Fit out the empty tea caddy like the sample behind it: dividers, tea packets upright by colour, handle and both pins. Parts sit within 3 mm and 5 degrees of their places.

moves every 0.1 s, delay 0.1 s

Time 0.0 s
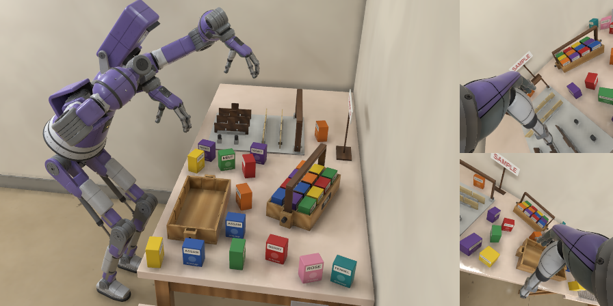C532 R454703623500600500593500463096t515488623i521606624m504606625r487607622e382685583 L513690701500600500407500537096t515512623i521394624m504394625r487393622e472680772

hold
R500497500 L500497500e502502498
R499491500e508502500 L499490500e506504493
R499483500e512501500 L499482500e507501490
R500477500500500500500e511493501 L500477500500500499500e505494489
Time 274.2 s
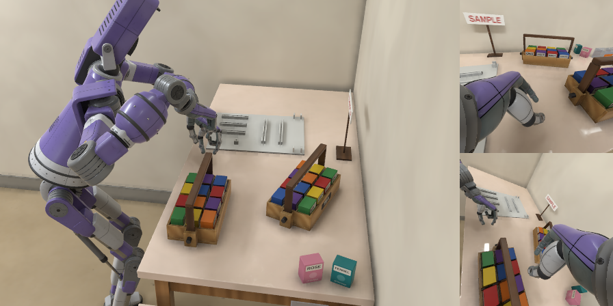C532 R481690577500600500581499559016t514525624i515569625m506543574r490540566e411680524 L483748654492582443401501515016t515475624i515432625m506456575r490460566e427713752

L492482549509501499500e474468528
L490482550508501499500e470468526
L488482549508500499500
L487482548508500499500
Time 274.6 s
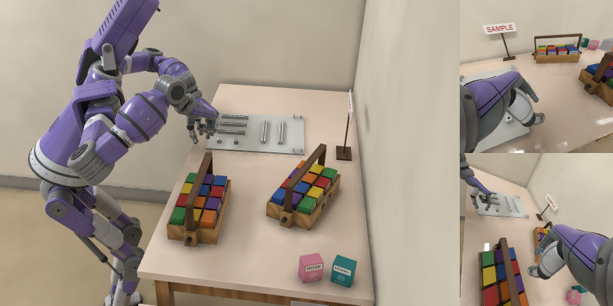C532 R481690577500600500581500559016t514525624i515569625m506543574r490540566e411680524 L479740676494589454401501516016t515475624i515432625m506456575r490460566e415699765

L486481549509500499500
L484482548509501500500
L482481548509501500500
L481482546508500499500
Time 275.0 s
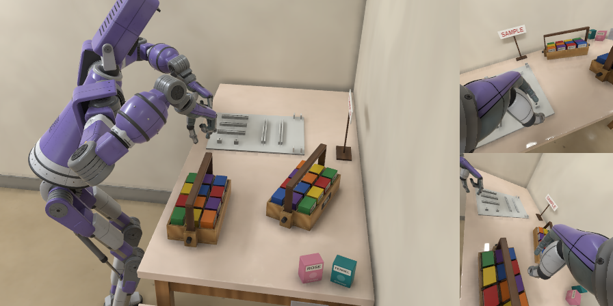C532 R481690577500600500581499559016t514525624i515569625m506543574r490540566e411680524 L472731700495594467401501516016t515475624i515432625m506456575r490460566e393688773

L480482545508500499500
L479483545508501499500
L477482545508501499500
L475482544508500499500
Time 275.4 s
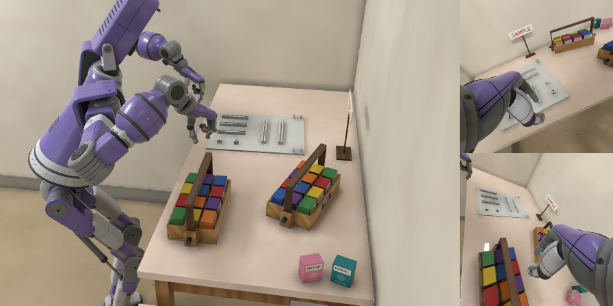C532 R481690577500600500581500559016t514525624i515569625m506543574r490540566e411680524 L463724720497598478401501517016t515475624i515432625m506456575r490460566e373682773

L473482543509500499500
L472482542509500500500
L470483541508500500500e460497488
L470484537508500499500e463499486
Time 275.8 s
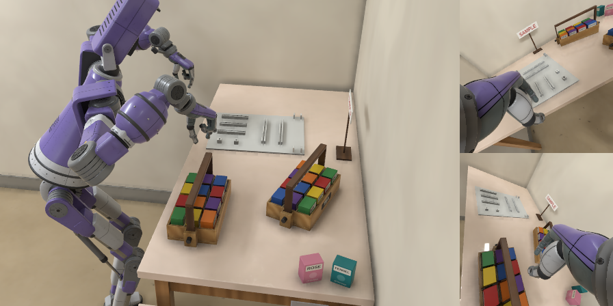C532 R481690577500600500581500559016t514525624i515569625m506543574r490540566e411680524 L453717737499599489401501517016t515475624i515432625m506456575r490460566e359678770

L474487530507500499500
L480491522505500500500
L489495511
hold
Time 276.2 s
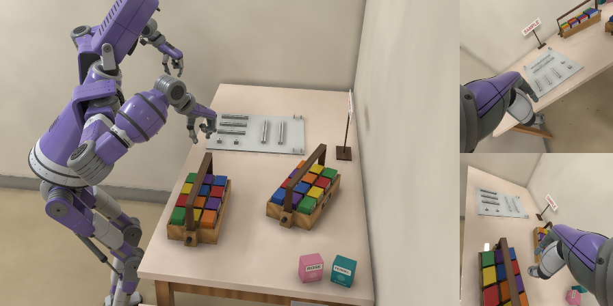C532 R481690577500600500581500559016t514525624i515569625m506543574r490540566e411680524 L441711751501600499401501517016t515475624i515432625m506456575r490460566e346678764

hold
hold
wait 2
L500500501
hold
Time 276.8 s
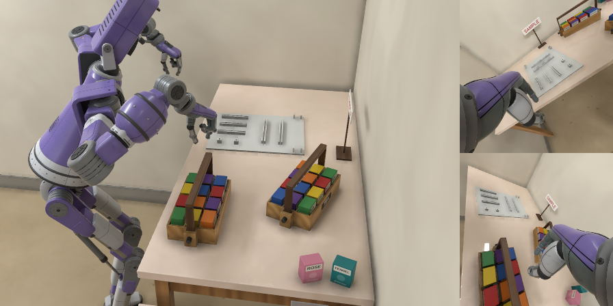C532 R481690577500600500581500559016t514525624i515569625m506543574r490540566e411680524 L441711751500600499401500517016t515475624i515432625m506456575r490460566e345678764

L500500501
hold
hold
hold
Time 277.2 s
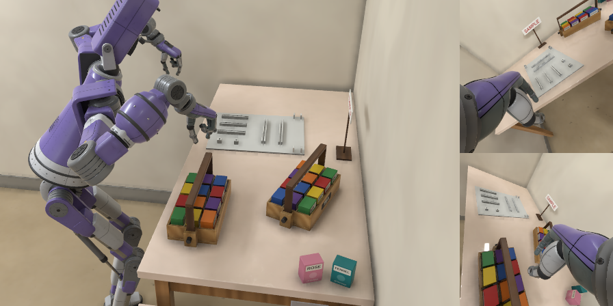C532 R481690577500600500581500559016t514525624i515569625m506543574r490540566e411680524 L441711752500600499401500517016t515475624i515432625m506456575r490460566e345678764

hold
hold
hold
hold
